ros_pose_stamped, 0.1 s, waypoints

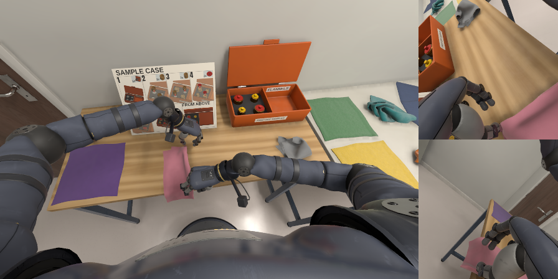R 283 26 919, 0 34 -94, -2 94 34, 28, tips 15 25 124, 24 69 125, 6 68 125, -10 40 66, -21 39 60. L 490 25 918, 0 21 -98, -1 98 21, 28, tips 15 -25 124, 24 -69 126, 6 -69 125, -10 -40 66, -22 -39 59. Base. Head -8 58. Camera 118 -10 1525, 52 -7 -85, -14 -99 0
right_pose: {position: {x: 0.2829, y: 0.0257, z: 0.9193}, orientation: {x: -0.010, y: 0.985, z: 0.174, w: 0.002}}
right_gripper: {position: 0.0285}
right_thumb: {thumb_x: 0.0152, thumb_y: 0.0250, thumb_z: 0.1240}
right_index: {index_x: 0.0236, index_y: 0.0686, index_z: 0.1251}
right_middle: {middle_x: 0.0062, middle_y: 0.0684, middle_z: 0.1249}
right_ring: {ring_x: -0.0098, ring_y: 0.0400, ring_z: 0.0659}
right_little: {little_x: -0.0210, little_y: 0.0387, little_z: 0.0597}
left_pose: {position: {x: 0.4902, y: 0.0254, z: 0.9178}, orientation: {x: -0.007, y: 0.994, z: 0.106, w: 0.001}}
left_gripper: {position: 0.0284}
left_thumb: {thumb_x: 0.0150, thumb_y: -0.0252, thumb_z: 0.1242}
left_index: {index_x: 0.0236, index_y: -0.0686, index_z: 0.1259}
left_middle: {middle_x: 0.0062, middle_y: -0.0686, middle_z: 0.1252}
left_ring: {ring_x: -0.0100, ring_y: -0.0400, ring_z: 0.0658}
left_little: {little_x: -0.0217, little_y: -0.0387, little_z: 0.0592}
base: {forward: 0.0000, left: 0.0000, turn_left: 0.000}
head: {pan: -0.139, tilt: 1.013}

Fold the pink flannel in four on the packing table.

right_pose: {position: {x: 0.2828, y: 0.0246, z: 0.9192}, orientation: {x: -0.010, y: 0.985, z: 0.174, w: 0.000}}
right_gripper: {position: 0.0283}
right_thumb: {thumb_x: 0.0152, thumb_y: 0.0252, thumb_z: 0.1240}
right_index: {index_x: 0.0235, index_y: 0.0687, index_z: 0.1253}
right_middle: {middle_x: 0.0061, middle_y: 0.0688, middle_z: 0.1251}
right_ring: {ring_x: -0.0099, ring_y: 0.0399, ring_z: 0.0658}
right_little: {little_x: -0.0217, little_y: 0.0388, little_z: 0.0594}
left_pose: {position: {x: 0.4905, y: 0.0255, z: 0.9168}, orientation: {x: -0.007, y: 0.994, z: 0.107, w: 0.000}}
left_gripper: {position: 0.0289}
left_thumb: {thumb_x: 0.0150, thumb_y: -0.0250, thumb_z: 0.1247}
left_index: {index_x: 0.0235, index_y: -0.0696, index_z: 0.1252}
left_middle: {middle_x: 0.0063, middle_y: -0.0685, middle_z: 0.1251}
left_ring: {ring_x: -0.0101, ring_y: -0.0403, ring_z: 0.0657}
left_little: {little_x: -0.0212, little_y: -0.0390, little_z: 0.0585}
base: {forward: 0.0000, left: -0.0001, turn_left: 0.001}
head: {pan: -0.139, tilt: 1.002}
